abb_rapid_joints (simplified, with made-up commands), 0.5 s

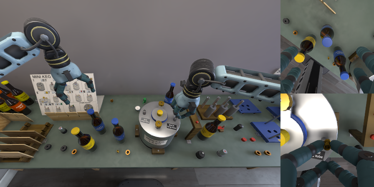R joints 104 57 -96 124 -82 90 -23, 395 -184 979, 2 0 -100, -1 -100 0, 6, tips 19 -11 131, 19 11 131, -19 7 131, -19 -5 131. L joints 101 60 -78 108 -78 109 1, 433 259 1072, 0 0 -100, 66 -75 0, 86, tips 19 51 131, 19 -51 131, -19 -51 131, -19 51 131. Torso joints 666. Base. Head 0 45. Camera 135 0 1369, 70 0 -71, 0 -100 0
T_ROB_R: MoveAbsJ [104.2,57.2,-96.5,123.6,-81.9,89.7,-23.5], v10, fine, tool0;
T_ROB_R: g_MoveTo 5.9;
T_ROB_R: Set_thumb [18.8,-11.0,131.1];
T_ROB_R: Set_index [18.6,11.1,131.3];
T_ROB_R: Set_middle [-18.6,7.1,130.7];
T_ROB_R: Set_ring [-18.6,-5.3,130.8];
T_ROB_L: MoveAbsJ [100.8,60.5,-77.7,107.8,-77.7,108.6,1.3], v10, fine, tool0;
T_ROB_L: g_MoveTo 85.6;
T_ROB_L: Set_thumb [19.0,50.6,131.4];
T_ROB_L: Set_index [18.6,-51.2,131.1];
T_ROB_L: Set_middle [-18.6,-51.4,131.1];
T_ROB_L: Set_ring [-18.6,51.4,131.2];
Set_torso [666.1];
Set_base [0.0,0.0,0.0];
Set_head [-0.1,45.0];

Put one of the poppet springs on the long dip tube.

T_ROB_R: MoveAbsJ [102.2,58.9,-96.2,127.5,-83.6,88.6,-37.0], v40, fine, tool0;
T_ROB_R: g_MoveTo 0.0;
T_ROB_R: Set_thumb [18.8,-6.6,129.5];
T_ROB_R: Set_index [18.6,3.3,128.4];
T_ROB_R: Set_middle [-18.6,1.3,128.1];
T_ROB_R: Set_ring [-18.6,-0.4,128.6];
T_ROB_L: Set_thumb [19.0,51.3,131.0];
T_ROB_L: Set_index [18.6,-50.9,131.1];
T_ROB_L: Set_middle [-18.6,-50.7,131.8];
T_ROB_L: Set_ring [-18.6,50.7,131.1];
Set_base [0.0,0.1,0.0];
